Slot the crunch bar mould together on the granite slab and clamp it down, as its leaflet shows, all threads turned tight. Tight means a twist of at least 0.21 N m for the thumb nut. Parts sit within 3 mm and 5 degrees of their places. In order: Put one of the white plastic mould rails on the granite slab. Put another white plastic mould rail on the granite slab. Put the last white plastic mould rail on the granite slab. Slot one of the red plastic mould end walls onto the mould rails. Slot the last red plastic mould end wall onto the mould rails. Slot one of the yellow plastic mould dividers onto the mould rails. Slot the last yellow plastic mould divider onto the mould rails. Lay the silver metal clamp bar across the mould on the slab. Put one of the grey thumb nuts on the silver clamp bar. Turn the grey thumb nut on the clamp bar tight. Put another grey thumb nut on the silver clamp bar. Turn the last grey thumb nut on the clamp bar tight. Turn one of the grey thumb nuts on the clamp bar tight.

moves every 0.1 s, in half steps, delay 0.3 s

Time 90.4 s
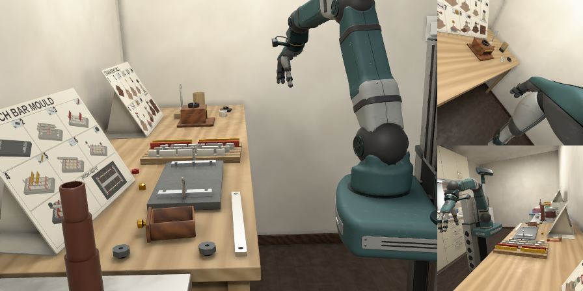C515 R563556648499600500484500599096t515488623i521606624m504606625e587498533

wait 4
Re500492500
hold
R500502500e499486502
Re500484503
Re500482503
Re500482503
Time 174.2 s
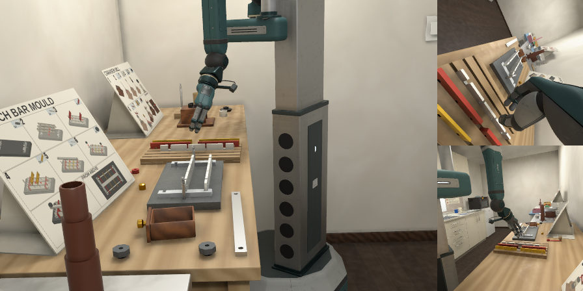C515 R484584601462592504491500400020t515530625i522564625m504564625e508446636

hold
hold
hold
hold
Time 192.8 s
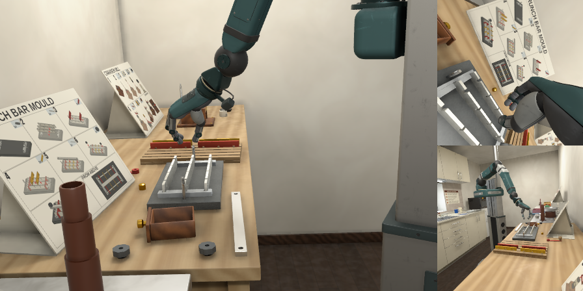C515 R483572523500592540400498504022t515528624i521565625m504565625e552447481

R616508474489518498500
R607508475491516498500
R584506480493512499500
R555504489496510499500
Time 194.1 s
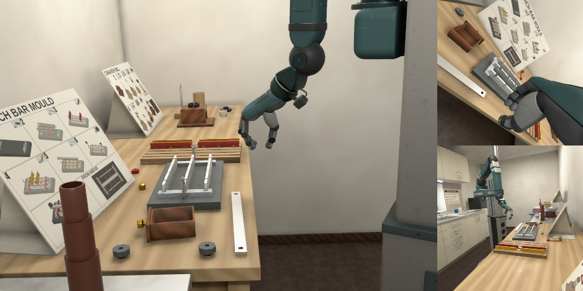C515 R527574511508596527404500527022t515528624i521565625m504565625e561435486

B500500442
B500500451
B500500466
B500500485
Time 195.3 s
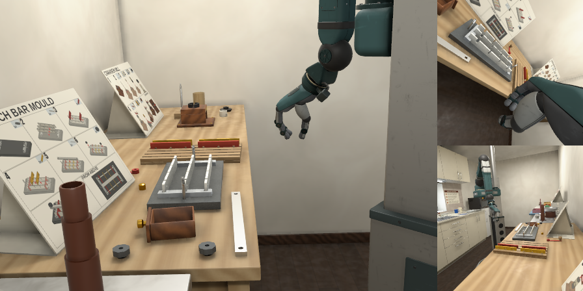C515 R551574531514596524413500549022t515528624i521565625m504565625e578435499

B530501526
B533501527
B536501530
B540501534
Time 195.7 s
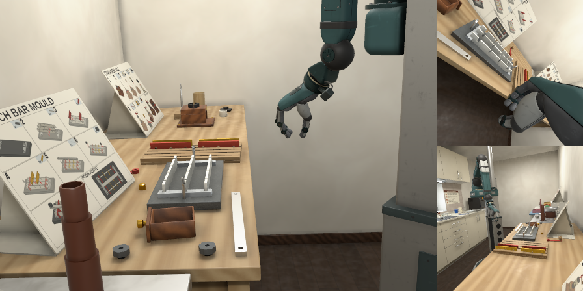C515 R552574534512596525409500542022t515528624i521565625m504565625e581435504

B543501537
B546502540
B548502542
R500500497 B551502543
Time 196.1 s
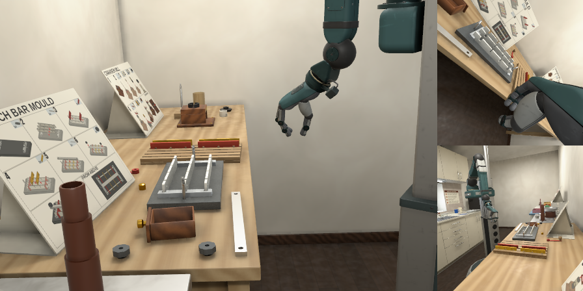C515 R553574539510596526406500534022t515528624i521565625m504565625e585435512

B554502545
R500500500500500500500 B557503548
B559503551
B561503551
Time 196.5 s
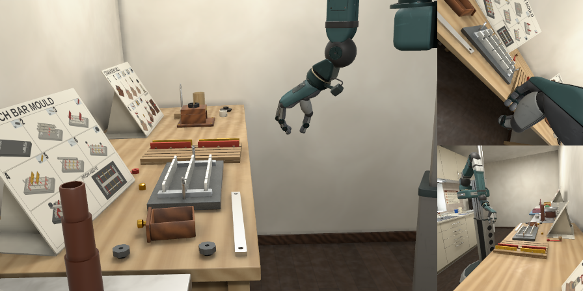C515 R554574546506596527402500521022t515528624i521565625m504565625e589435523

B563503553
B565504555
B566504557
B568504557
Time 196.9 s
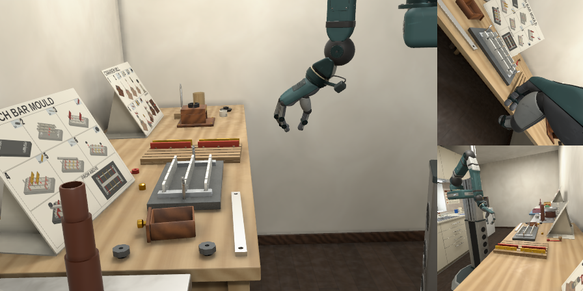C515 R554574554502596528400500506022t515528624i521565625m504565625e593435537

B570504558
B571504559
B572504561
B573505562
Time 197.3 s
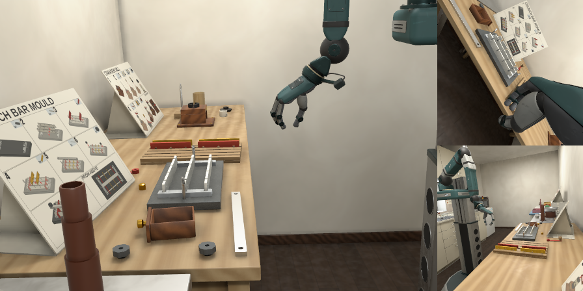C515 R552574563497596528401500488022t515528624i521565625m504565625e593435553

B573505563
B574505562
B574505561
B574505562
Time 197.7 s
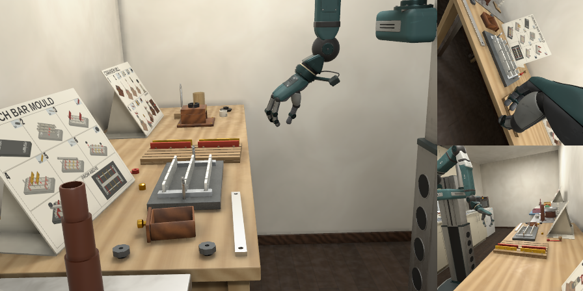C515 R549574573492596527405500469022t515528624i521565625m504565625e591435571

B575505562
B575505562
B574505562
B573505561
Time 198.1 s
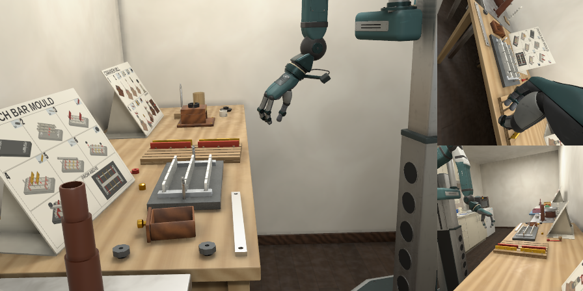C515 R543574582487596525413500451022t515528624i521565625m504565625e585435588

B573504560
B571504558
B571504559
B570504558
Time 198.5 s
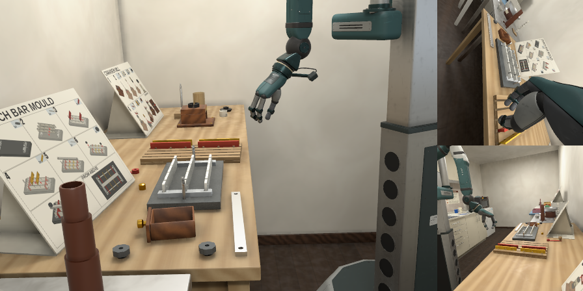C515 R536574590482596521424500435022t515528624i521565625m504565625e576435604

B568504557
B566504555
B564504553
B563503551
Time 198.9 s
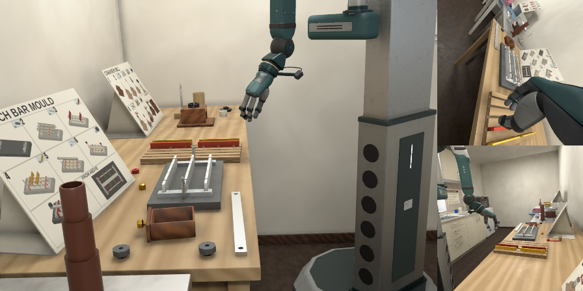C515 R528574596478596518438500422022t515528624i521565625m504565625e564435618

B561503549
B559503548
B556503546
B554502543
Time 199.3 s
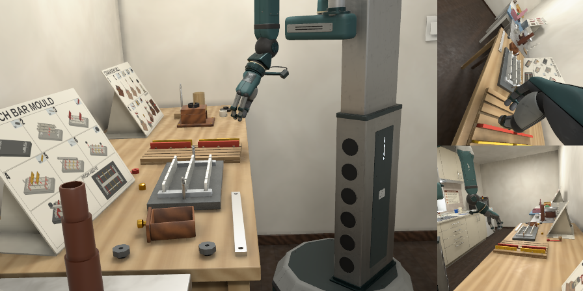C515 R519574600476596514453500412022t515528624i521565625m504565625e551435627

R500500500 B551502540
B549502539
B546502537
B543502534
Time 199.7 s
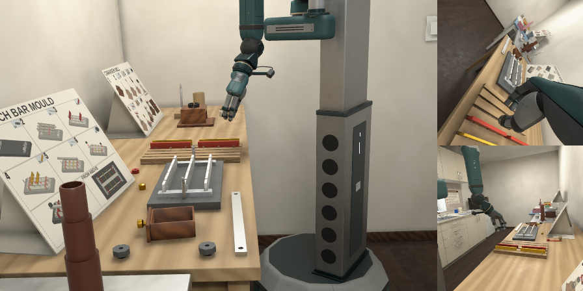C515 R512574602474596510467500406022t515528624i521565625m504565625e539435634

B539501531
B536501528
B534501526
B530501523
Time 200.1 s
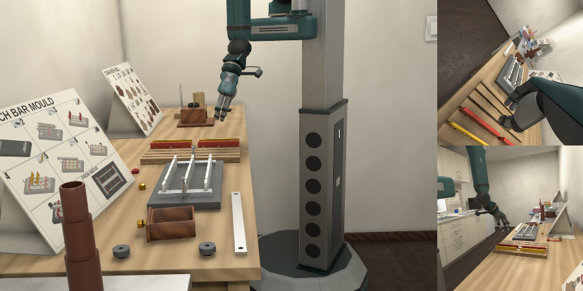C515 R506574603473596507477500403022t515528624i521565625m504565625e528435638

B526500520
R500500500 B523500517
B520500516
B516500513
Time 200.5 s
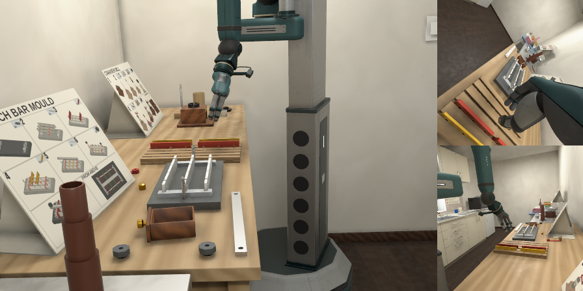C515 R500574603472596504488500401022t515528624i521565625m504565625e520435640

B513500511
B509500509
B505500506
hold
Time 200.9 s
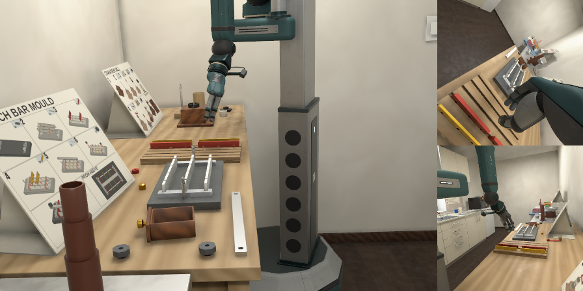C515 R496574604472596503492500400022t515528624i521565625m504565625e514435642

hold
R502502501 B500500500
R502512510
R504526517498502499500
